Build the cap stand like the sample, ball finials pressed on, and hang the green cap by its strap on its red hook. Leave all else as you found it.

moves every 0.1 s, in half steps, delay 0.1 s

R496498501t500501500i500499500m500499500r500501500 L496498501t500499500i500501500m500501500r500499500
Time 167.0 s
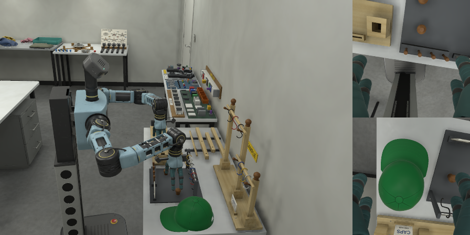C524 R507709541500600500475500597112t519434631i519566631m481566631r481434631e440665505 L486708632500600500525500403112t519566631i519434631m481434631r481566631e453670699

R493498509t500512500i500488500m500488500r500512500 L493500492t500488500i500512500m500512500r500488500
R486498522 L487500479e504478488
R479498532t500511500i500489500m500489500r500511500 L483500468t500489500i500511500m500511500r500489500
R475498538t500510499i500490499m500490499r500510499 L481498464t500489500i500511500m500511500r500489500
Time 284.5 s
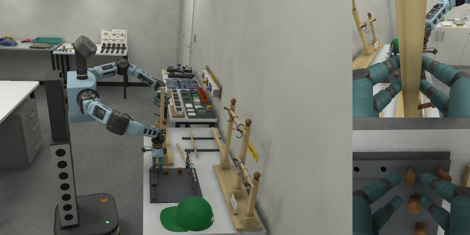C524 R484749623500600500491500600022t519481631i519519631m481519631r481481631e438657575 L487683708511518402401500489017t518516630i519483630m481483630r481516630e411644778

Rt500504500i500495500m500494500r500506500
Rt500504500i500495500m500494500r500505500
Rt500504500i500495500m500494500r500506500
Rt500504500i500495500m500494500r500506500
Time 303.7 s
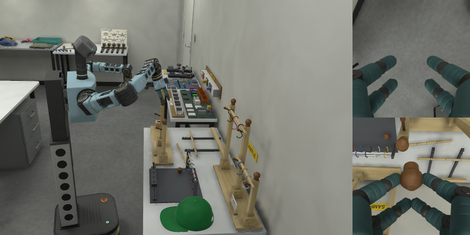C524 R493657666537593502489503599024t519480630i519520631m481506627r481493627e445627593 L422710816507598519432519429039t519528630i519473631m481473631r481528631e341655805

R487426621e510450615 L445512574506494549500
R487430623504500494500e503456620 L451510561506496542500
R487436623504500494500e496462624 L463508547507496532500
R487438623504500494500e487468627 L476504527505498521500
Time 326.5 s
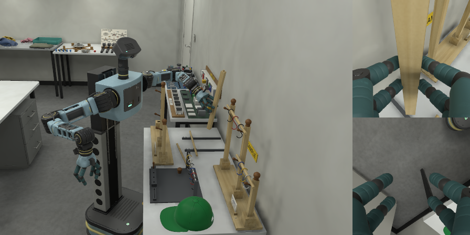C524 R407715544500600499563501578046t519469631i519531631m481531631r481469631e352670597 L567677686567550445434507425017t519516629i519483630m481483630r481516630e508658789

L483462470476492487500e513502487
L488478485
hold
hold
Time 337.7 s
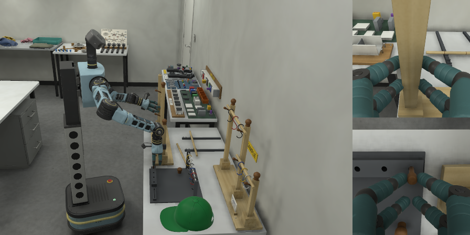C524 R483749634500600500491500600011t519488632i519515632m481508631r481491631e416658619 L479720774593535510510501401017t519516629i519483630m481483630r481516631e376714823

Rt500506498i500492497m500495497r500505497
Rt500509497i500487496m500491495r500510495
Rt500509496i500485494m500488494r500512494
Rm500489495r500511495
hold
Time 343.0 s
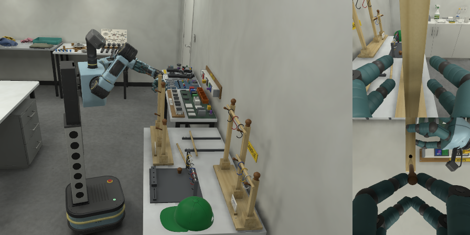C524 R454646772590542509490500600007t519490631i519514631m481506630r481494630e433600700 L480682776510517402400500490046t518531631i519469631m481469631r481531631e404647843

hold
hold
R499500496
R500500494 L499498496
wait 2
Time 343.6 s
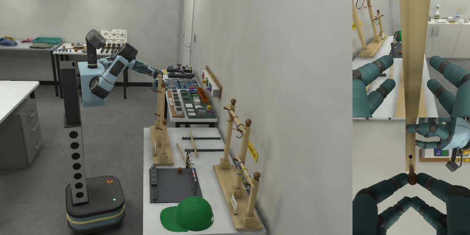C524 R454646772590542509490500599007t519490631i519514631m481506630r481494630e433600700 L480682776510517402400500490046t518531631i519469631m481469631r481531631e404647843

hold
hold
R516508499 L495500498t500488500i500512500m500511501r500488501
R534518501 L492500496r500488501
R547520503 Lt500487500i500513500m500512500r500488500
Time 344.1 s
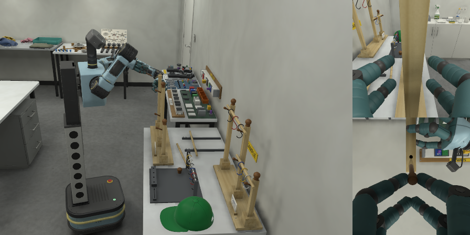C524 R455647772590542509490500599007t519490631i519514631m481506630r481494630e433601700 L480682776510517402400500490036t518526632i519473632m481473631r481527631e404647843

R549516502 Lt500496499i500506499m500506499r500494499
R536508500 Lt500486495i500521492m500521492r500479492
R518502498502500499500 L497500497t500476488i500535480m500535481r500465480
Lt500470484i500542472m500541473r500459472
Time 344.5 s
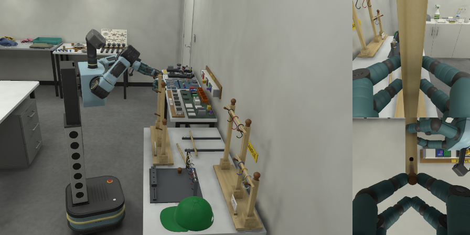C524 R463650772590542509490500599007t519490631i519514631m481506630r481494630e437603699 L480683776510517402400500490019t518517630i519482631m481482630r481517631e404647844

Lr500460473
hold
R497500499 L499500498i500541472m500540473
hold
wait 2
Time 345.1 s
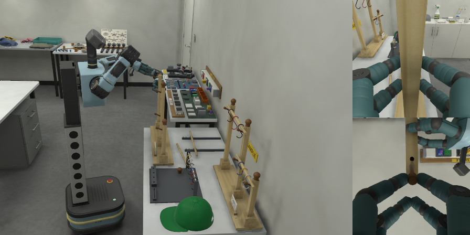C524 R463650772590542509490500600007t519490631i519514631m481506630r481494630e437603698 L480683776510517402401500490017t518516630i519483630m481483630r481516630e404647844

R499504498500498500500
R501510497503494501500e502500493
R503516497
R506518498
R508514497
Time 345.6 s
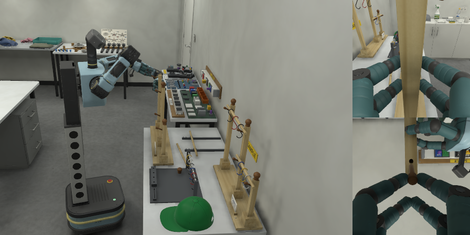C524 R463651772590542511488499599007t519490631i519514631m481506630r481494630e437603698 L480683776510517402401500490017t518516630i519483630m481483630r481516630e404647844

R510508499
R510504499
R510500499
R510502499
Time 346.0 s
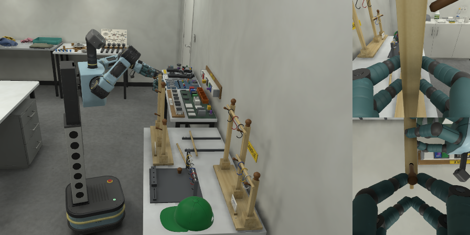C524 R465653773590542512488499599007t519490631i519514631m481506630r481494630e438604697 L480683776510517402400500490017t518516630i519483630m481483630r481516630e404647844

R508502499
R506502498
hold
R501500497
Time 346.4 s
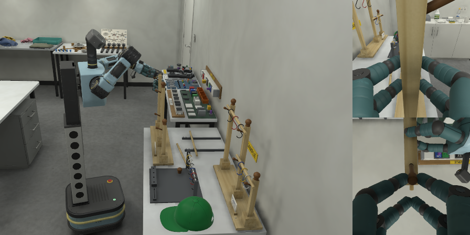C524 R467653773590542512487499599007t519490631i519514631m481506630r481494630e439604697 L480683776510517402401500490017t518516630i519483630m481483630r481516630e404647844

Lt501473485r500461474
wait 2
R499500498t500504499i500492498m500495498r500505498
R497500499t500501500i500501500m500499500r500499500
Rt500498500i500502500m500502500r500498500 Lt500473485i500542471m500541472r500460473
Rt500496500i500504500m500504500r500496500
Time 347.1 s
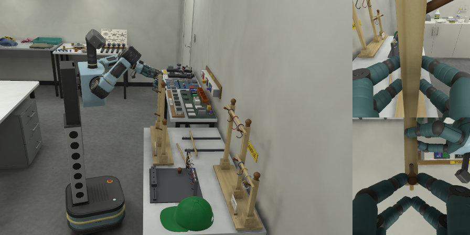C524 R467653773590542512487498599009t519489631i519515631m481506630r481493630e439604697 L480683776510517402401500490017t519516630i519483631m481483630r481516630e404647844

Rt500489500i500510500m500513500r500488500
Rt500480500i500520500m500522501r500478501
Rt500484500i500514500m500520501
Ri500508499m500514500r500486500
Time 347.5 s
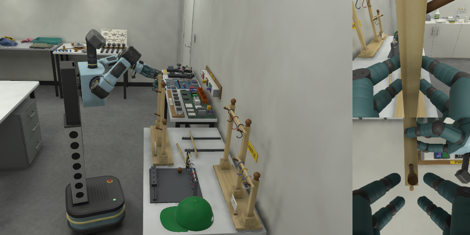C524 R467654773590542512488498599036t519475631i519527632m481521631r481479631e439604697 L480683776510517402400500490017t519516630i519483630m481483630r481516630e404647844

hold
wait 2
Rm500501500
R501500497
R508504499497504499500
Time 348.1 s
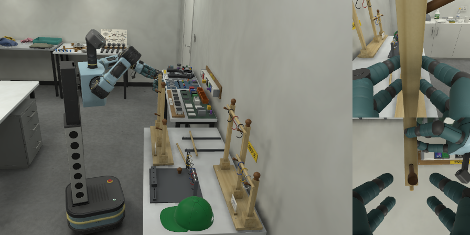C524 R467654773590542512488498599046t519469631i519531631m481530631r481469631e439604697 L480683776510517402401500490017t519516630i519483630m481483630r481516630e404647844

R520512502497506499500
R533520503
R546526505
R559530505
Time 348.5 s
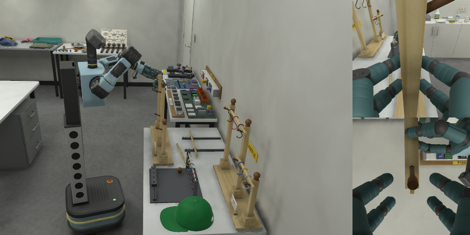C524 R470655773590542509490500599046t519469631i519531631m481531631r481469631e439605699 L480683776510517402401500490017t519516630i519483630m481483630r481516630e404647844

R563530504
R558528503
R547522503e513514502
R535516503
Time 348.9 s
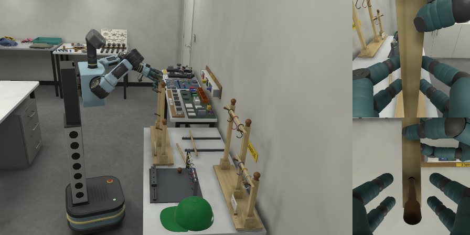C524 R480660774590542509490500600046t519469631i519531631m481531631r481469631e443609699 L480683776510517402401500490017t519516630i519483630m481483630r481516630e404647844

R526512502
R522510501
R521510499
R523510499
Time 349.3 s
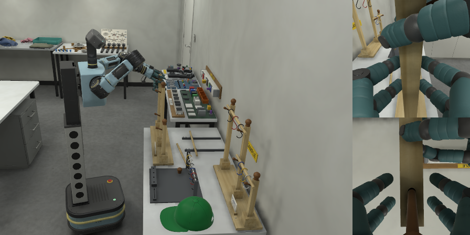C524 R485663775590542509490500599046t519469631i519531631m481531631r481469631e444610699 L480683776510517402401500490017t519516630i519483631m481483630r481516630e404647844

R523510500
R523510500
R519508500
hold
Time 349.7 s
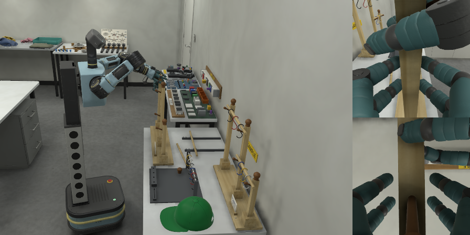C524 R488664775590542509490500599046t519469631i519531631m481531631r481469631e445612700 L480683776510517402401500489017t519516630i519483631m481483630r481516630e404647844

R508504497
hold
Lt499474486i501542470m501541471r501460473
hold
Rt500501500m500499500r500501500 Lt500479491i501534480m501534481r501468482
R503500497t500504499i500494499m500494499r500506499 Lt501493497i500513495m500513495r500488495
R497498499t500501500i500500501m500499500r500501500 L494500502t501501500i500499500m500499500r500501500
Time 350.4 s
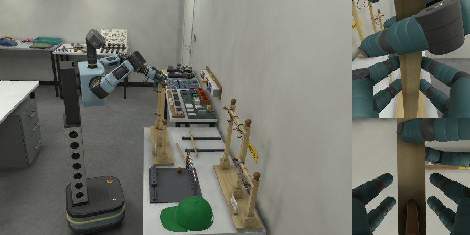C524 R489665775590542509490500599046t519469631i519531631m481530631r481469631e446612699 L480683776511517402401500489017t518516630i519482631m481483630r481516630e404647843

R489494498i500499500 L491496522t500503500i500497500m500497500r500503500
R475488496i500501501 L490492544502500499500t500505500i500496500m500496500r500505500
R449476492 L487492560505490496500t500510501i500493500m500493500r500510501
R423462491e474472498 L484494563509478490500m500493500
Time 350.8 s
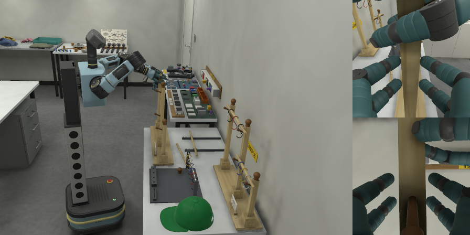C524 R487664775590542509490500600043t519470631i519530631m481529631r481471631e445612700 L480682780510518402401500489025t519520630i519478631m481478631r481520630e403646845

R396450487e466464499 L480498551514468487500m500495500
R387440484499500503500e463462496 L480502539516462484500r500503500
R414422477499498511500e473466471 L481504530518458483500
R457406466498496520500 L483508525520458485500
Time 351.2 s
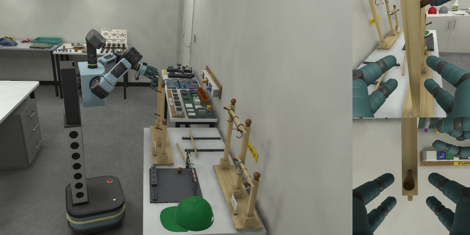C524 R471655774590543510490500599043t519470631i519530631m481529631r481470631e440606699 L477682789529523407404509472038t519527631i519473631m481472631r481527631e392643853

R511400447497494528500 L485508524520458485500
R550406430497494535500 L486510522520458485500
R576424413497494535500 L484510522519456483500
R582440400498494532500 L484508522519456483500
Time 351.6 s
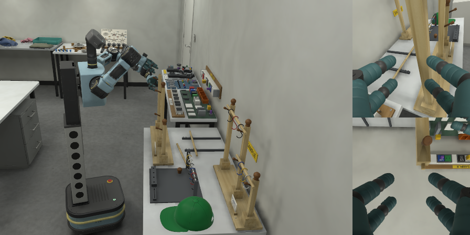C524 R472640766582557512486499599043t519470631i519530631m481529631r481470631e440604686 L476684794553529420415521451038t519527631i519472631m481472631r481527631e379642859

R583460391497494528500e513536392 L483510525519456483500
R580474383496496525500e507538398 L483510525519458483500
R579490380497498522500e503542406 L483510523518458485500
R576500377496498520500e501548411 L484510522520458485500
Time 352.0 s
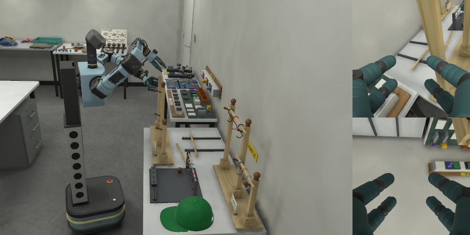C524 R486634748570570513483498599043t519470631i519530631m481529631r481470631e443609667 L474686799574530440433535435038t519527631i519472631m481472631r481527631e368645863

R573512375498500518500e499552418 L485512524520456485500
R570520377497500516500e495552424 L485510524519456483500
R565528376497500516500e490552429 L485510524519456483500
R561534377496500514500 L485508524518456483500
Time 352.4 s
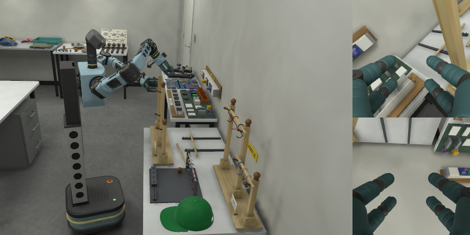C524 R498636728562577513482497598043t519470631i519530631m481529631r481470631e442618653 L472688803589528463454548426039t519527631i519472631m481472631r481527631e362651864

R559540376496500514500 L485508524518456483500
R555548377496500514500 L487508524518458483500
R553554378496502514500 L488508519516464484500
R550560381496502512500 L491506516513470487500
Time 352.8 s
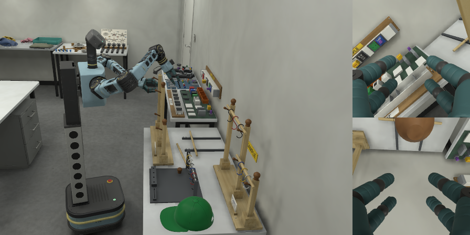C524 R508643707555582513482497598043t519470631i519530631m481529631r481470631e440627642 L470690808597522488477559423039t519527631i519472631m481472631r481527631e362656864

R544564383496502512500e479544458
R539570385498502511500e476542460
R535574386498502511500
R532580390498502511500
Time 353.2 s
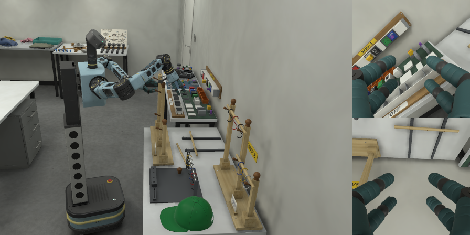C524 R515654688549586511483497598043t519470631i519530631m481529631r481470631e437635634 L469690810598518499488563423039t519527631i519472631m481472631r481527631e365658864

R529586393495502510500
R523592395495502510500
R518596399495504510500
R513600402497504510500 L496498501
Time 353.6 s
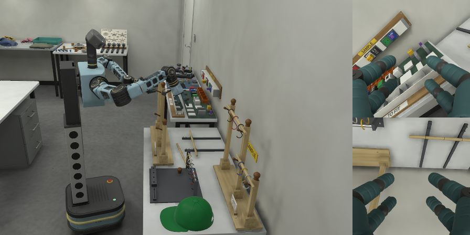C524 R520669670544589509484498599043t519470631i519530631m481529631r481470631e433643629 L469690810598518499488563423039t519527631i519472631m481472631r481527631e365658864

R509604408497504510500
R504608412497504510500
R497612417497504510500
R492616422497504510500
